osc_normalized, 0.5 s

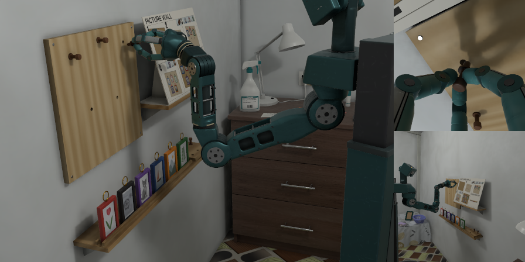R 568 298 1286, 87 49 10, -34 73 -59, 9, tips 0 -12 152, 11 7 152, -11 7 151. Base. Camera -629 1132 1473, 71 -63 -32, -67 -74 -4

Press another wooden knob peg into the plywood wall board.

[-0.007, 0.007, -0.001, -0.086, -0.298, 0.064, 1.00, 0.000, 0.000, 0.000, 0.000, 0.000, 0.000, 0.000, 0.000, 0.000, 0.000, 0.000, 0.000]
